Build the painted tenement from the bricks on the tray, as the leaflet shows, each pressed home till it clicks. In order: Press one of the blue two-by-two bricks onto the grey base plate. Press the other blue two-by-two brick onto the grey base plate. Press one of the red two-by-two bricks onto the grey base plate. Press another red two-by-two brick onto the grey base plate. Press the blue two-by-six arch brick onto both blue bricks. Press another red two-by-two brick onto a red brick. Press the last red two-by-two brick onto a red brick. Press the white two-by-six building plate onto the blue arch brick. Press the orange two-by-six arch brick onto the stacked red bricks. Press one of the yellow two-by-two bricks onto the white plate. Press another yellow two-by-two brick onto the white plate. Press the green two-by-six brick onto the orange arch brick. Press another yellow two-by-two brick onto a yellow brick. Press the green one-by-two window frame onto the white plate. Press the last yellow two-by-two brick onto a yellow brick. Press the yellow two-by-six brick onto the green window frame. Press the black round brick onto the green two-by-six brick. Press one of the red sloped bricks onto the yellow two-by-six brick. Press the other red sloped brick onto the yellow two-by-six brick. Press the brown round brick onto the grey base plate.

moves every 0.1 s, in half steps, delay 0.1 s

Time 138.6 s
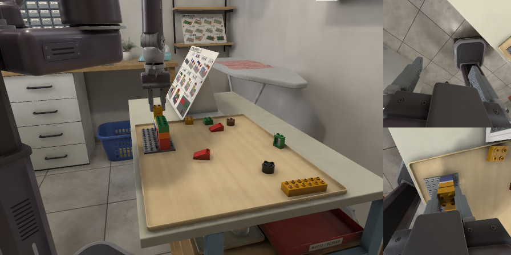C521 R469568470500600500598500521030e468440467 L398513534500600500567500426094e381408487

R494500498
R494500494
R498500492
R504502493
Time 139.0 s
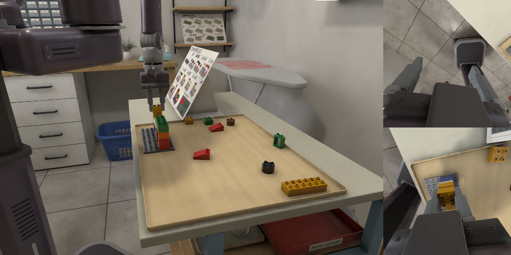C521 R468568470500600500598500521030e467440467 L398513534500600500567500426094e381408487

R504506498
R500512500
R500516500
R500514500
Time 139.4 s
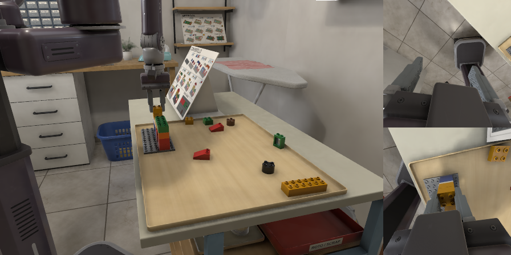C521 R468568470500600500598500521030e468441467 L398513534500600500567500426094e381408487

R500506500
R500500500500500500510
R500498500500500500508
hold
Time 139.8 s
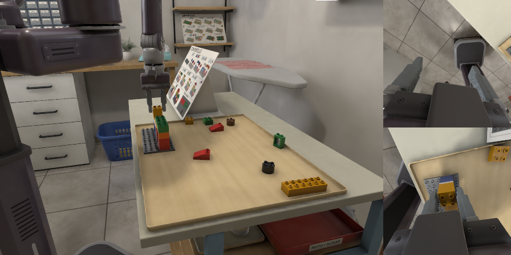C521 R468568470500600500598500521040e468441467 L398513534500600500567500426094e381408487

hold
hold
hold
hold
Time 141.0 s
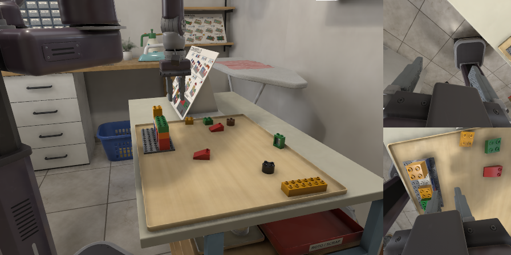C521 R489557461500600500596500527029e482430455 L398513534500600500567500426094e381408487

R604510462500494500500
R606508463500494500500e569516447
R608508464500494500500e561520441 Le501500503
R607510461500494500500
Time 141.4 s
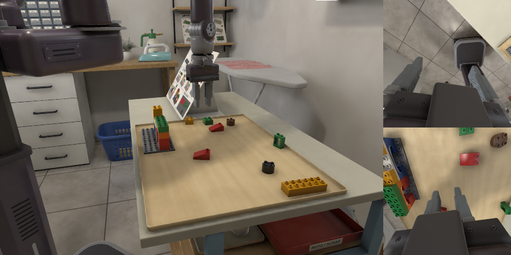C521 R511560453500600500595500531029e499433446 L398513534500600500567500426094e380408486

R605514457501494498500
R605514457501494498500
R605514457499494497500
R602514458499494497500
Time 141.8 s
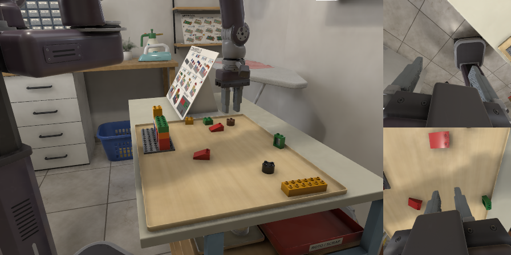C521 R536563444499600501593500536029e513441432 L398513534500600500567500426094e381408487

R602514458499494497500
R602516458498494499500
R598522460498494499500
R589528464499494497500
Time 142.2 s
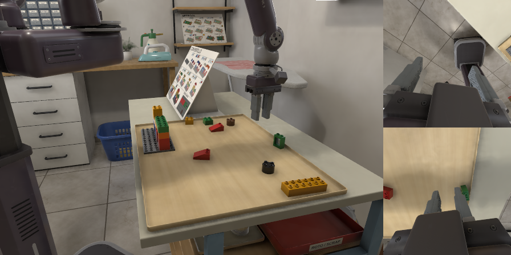C521 R555566436499600500592501539029e519448425 L398513534500600500567500426094e381408487

R565534475501494498500
R538534484501494498500
R515522491499496497500
hold
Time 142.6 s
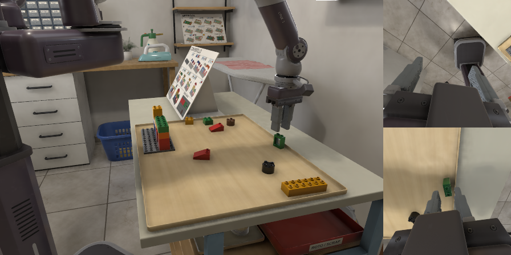C521 R567573431499600500590501544029e524462420 L399513534500600500567500426094e381408487

hold
hold
hold
hold
R497498501
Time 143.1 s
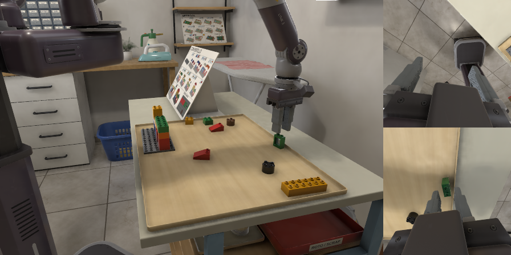C521 R567574431500600500590500544029e524462420 L399513534500600500567500426094e381408487

hold
R497496501
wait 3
R497516501
R496532500
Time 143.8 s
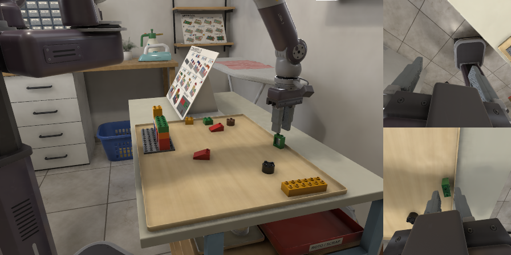C521 R567574431500600500590500544029e524463420 L398513534500600500567500426094e381408487

R497534498
R498524499
R498512499
hold
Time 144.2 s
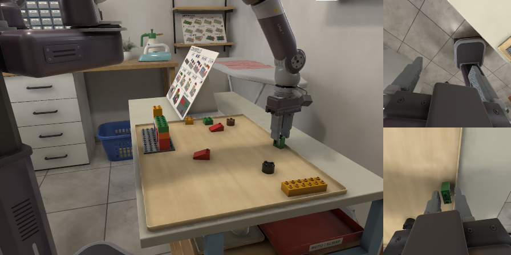C521 R567580431500600500590500544029e525468420 L399513534500600500567500426094e381408487

hold
R496498500500500500477
hold
hold
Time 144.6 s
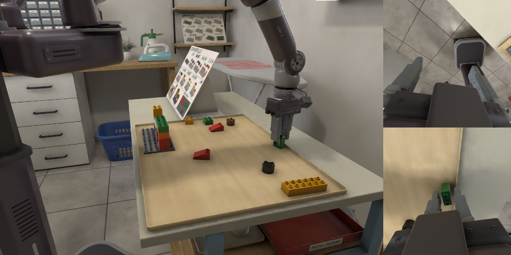C521 R567581431500600500590500544015e525469420 L398513534500600500567500426094e381408487

R498498499
R496494500
R486474503
R471452508501502498500
R440446516500504500500
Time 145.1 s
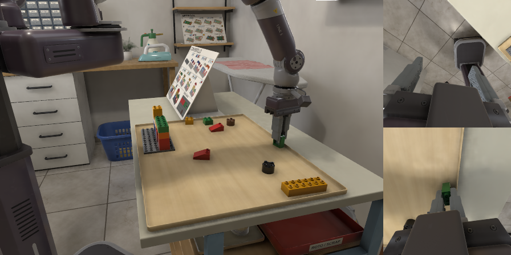C521 R566579432500600500590500544015e524466421 L399513534500600500567500426094e381408487

R411454524500506500500
R394464530499506502500
R388470531501506503500
R388476531501508503500
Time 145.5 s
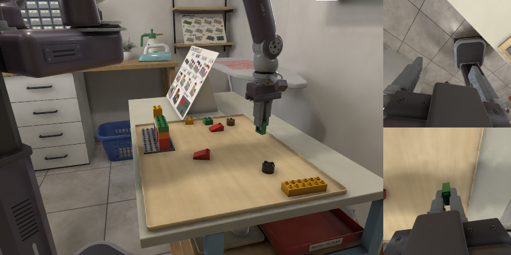C521 R550570437501600500592499540015e519450426 L398513534500600500567500426094e381408487

R390478532499508502500
R387478533499508502500
R387478533501506503500
R388478531501506503500
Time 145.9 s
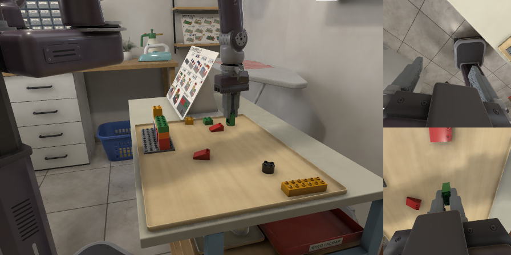C521 R527565444501600500594499535015e510440435 L398513534500600500567500426094e381408487

R389478529500506500500
R389478529500508500500e441472560 Le500502500
R393476532499508502500e434476560 Le500504500
R393476534499506502500
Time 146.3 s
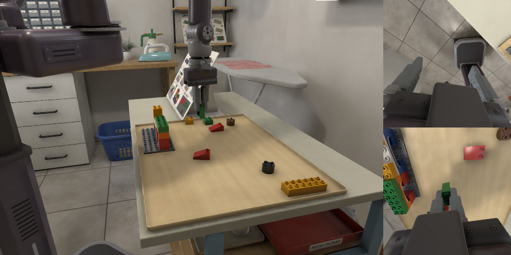C521 R504561450501600500595499530015e498434446 L398513534500600500567500426094e381408487

R390480532502506501500
R394482530502508501500
R402486528501508503500
R420494523501506503500
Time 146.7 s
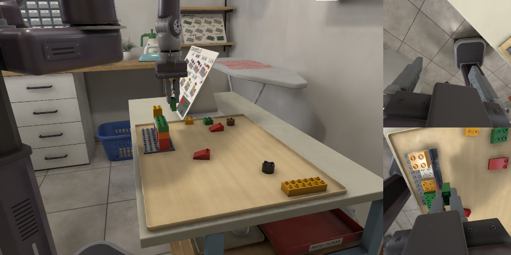C521 R479556458501600500597499524015e475428459 L398513534500600500567500426094e381408486

R443502516501504503500
R470504507
R490502501500502500500
hold
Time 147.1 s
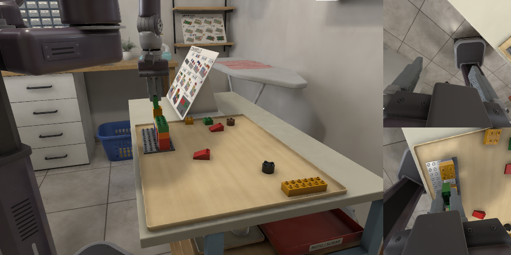C521 R468556462500600500598500522015e468429462 L398513534500600500567500426094e381408486

hold
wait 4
R501500498
hold
hold
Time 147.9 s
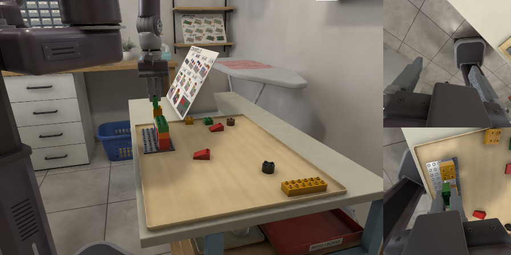C521 R468556462500600500598500521015e468429462 L398513534500600500567500426094e381408486

hold
R498504496502500501500
R499510494
R500520496
R499526497
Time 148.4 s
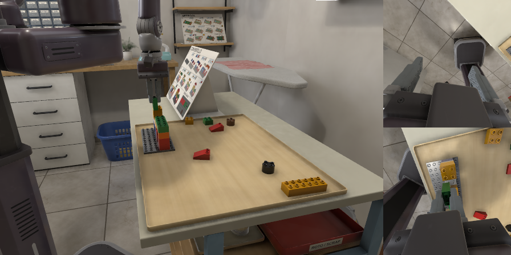C521 R468558461500600500598500521015e469430462 L398513534500600500567500426094e381408486

R497524501
R498516503
R499512502
R500514500
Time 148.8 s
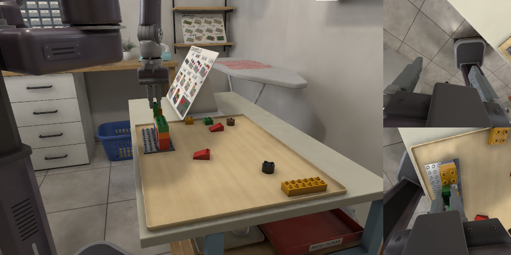C521 R468563462500600500598500521015e469436465 L398513534500600500567500426094e381408486

R499514497
R500514496
R501512498
R501510498
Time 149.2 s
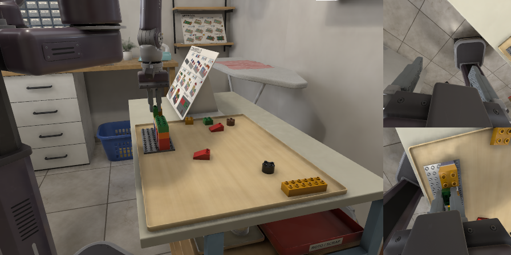C521 R468566462500600501598500521015e470440467 L398513534500600500567500426094e381408486

R502504497
R502500497
R498500496
R494500498
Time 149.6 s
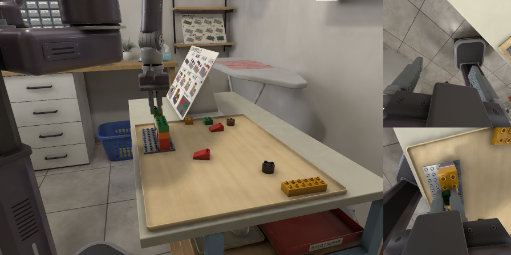C521 R469567462500600501598500521015e470440467 L398513534500600500567500426094e381408486

R497500498
R503500499
R503506499
R501512498
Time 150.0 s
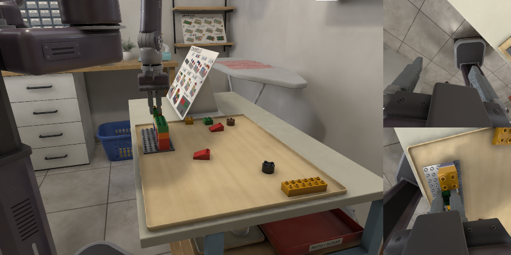C521 R468567462500600500598500521015e470441467 L398513534500600500567500426094e381408486

R499514497
R499512497
R499506497
R499498497500500500510
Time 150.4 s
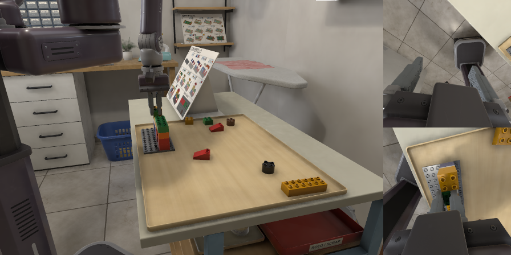C521 R468568462500600501598500521015e470441467 L398513534500600500567500426094e381409487

R499498497500500500508 L501498498
hold
hold
hold
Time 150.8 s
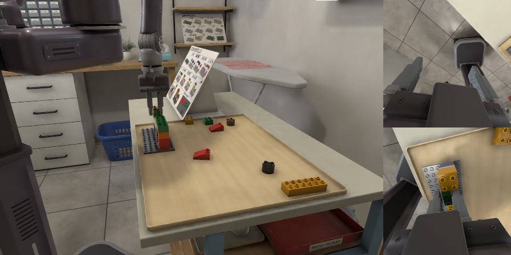C521 R468568462500600500598500521023e470441467 L398513534500600500567500426094e381408486

hold
hold
R500470500503502499500
R503444502506504499519
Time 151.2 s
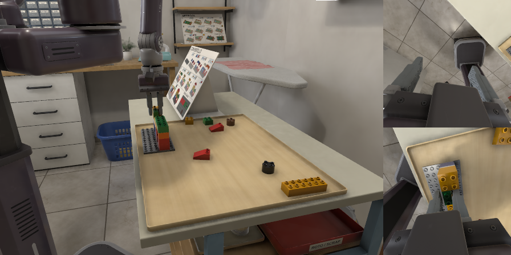C521 R468566462500600501598500521023e470439466 L398513534500600500567500426094e381408486

R519434514509506496500
R539446532510508495500
R558484551510508495500
R569528560510508495500
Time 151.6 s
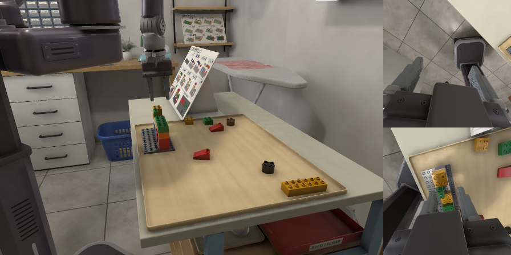C521 R476556468503600508599495515042e472429461 L398513534500600500567500426094e381408486

R574554563511508493500
R571562559511510493500
R564562557516510501500
R555558551524508508500
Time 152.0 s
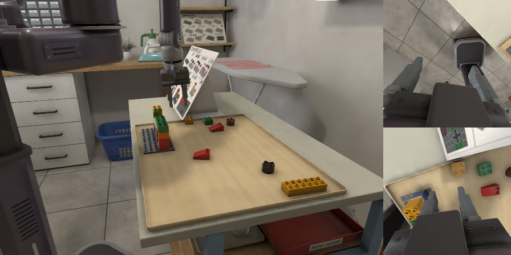C521 R489567480507599514599492509042e479439463 L398513534500600500567500426094e381408486

R542550543528508513500
R527540531526510514500
R511522516518506509500
R502506504
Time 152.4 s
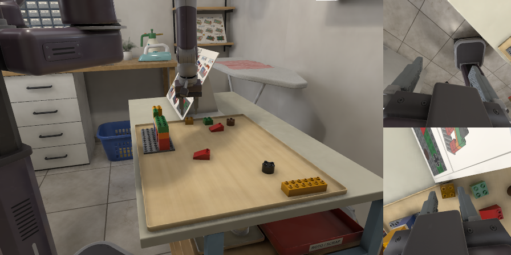C521 R497577488500595531600499502042e491452463 L398513534500600500567500426094e381408486

hold
hold
hold
R498500499
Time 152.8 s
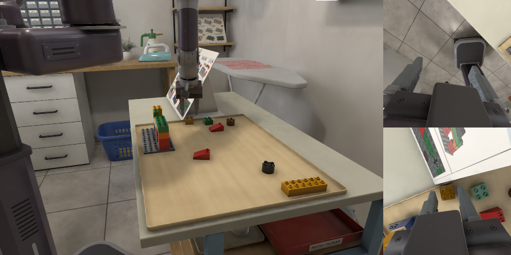C521 R497577488500595532600500502042e492453462 L398513534500600500567500426094e381408486

R498504499500500500504
R498512499500498500500
R497520498500496500500
R498528499
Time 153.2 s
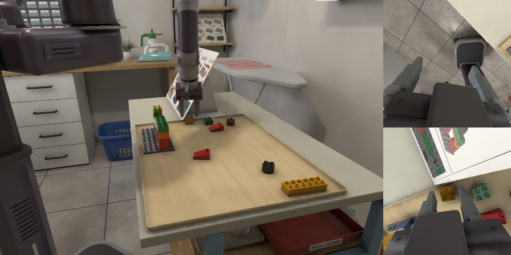C521 R497580488499595532600500504046e492456463 L398513534500600500567500426094e381408486

R498528499
R499522497
R499512497
hold
